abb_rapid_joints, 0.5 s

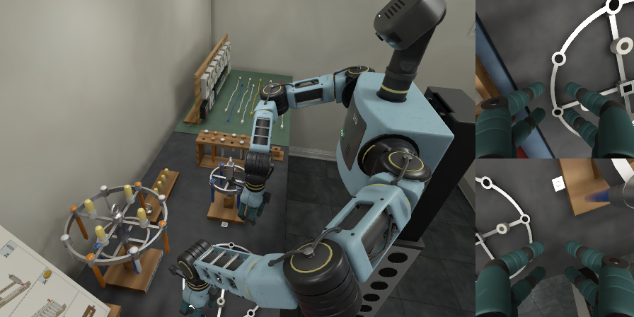R joints 74 4 -99 93 -107 82 20, 359 72 128, 1 -2 -100, -33 -95 1, 24, tips 18 -20 131, 19 20 131, -19 20 131, -19 -20 131. L joints 88 61 -124 92 -92 54 -79, 452 357 63, 0 -1 -100, -35 -94 1, 23, tips 19 20 131, 19 -20 131, -19 -20 131, -19 20 131. Torso joints 755. Base. Camera 328 708 854, 11 -78 -61, -99 -17 4
T_ROB_R: MoveAbsJ [73.8,3.8,-98.5,92.6,-107.4,82.3,20.5], vmax, fine, tool0;
T_ROB_R: g_MoveTo 23.8;
T_ROB_R: Set_thumb [18.4,-19.8,130.9];
T_ROB_R: Set_index [18.6,20.3,131.2];
T_ROB_R: Set_middle [-18.6,20.4,131.1];
T_ROB_R: Set_ring [-18.6,-19.8,131.1];
T_ROB_L: MoveAbsJ [88.0,60.8,-123.6,91.6,-92.2,54.4,-78.9], vmax, fine, tool0;
T_ROB_L: g_MoveTo 23.4;
T_ROB_L: Set_thumb [18.6,19.8,131.4];
T_ROB_L: Set_index [18.6,-19.8,131.2];
T_ROB_L: Set_middle [-18.6,-19.9,131.2];
T_ROB_L: Set_ring [-18.6,19.9,131.0];
Set_torso [754.5];
Set_base [0.0,0.0,0.0];

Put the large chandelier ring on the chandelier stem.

T_ROB_R: MoveAbsJ [65.9,-10.7,-102.1,68.8,-110.3,75.1,15.3], vmax, fine, tool0;
T_ROB_R: g_MoveTo 23.9;
T_ROB_R: Set_thumb [18.3,-19.1,130.8];
T_ROB_R: Set_middle [-18.6,20.5,131.1];
T_ROB_R: Set_ring [-18.6,-19.5,131.1];
T_ROB_L: MoveAbsJ [87.7,60.5,-123.7,91.1,-92.4,54.4,-79.0], vmax, fine, tool0;
T_ROB_L: Set_thumb [18.6,20.4,131.8];
T_ROB_L: Set_index [18.6,-20.1,131.3];
T_ROB_L: Set_middle [-18.6,-20.5,131.7];
T_ROB_L: Set_ring [-18.6,19.7,131.4];
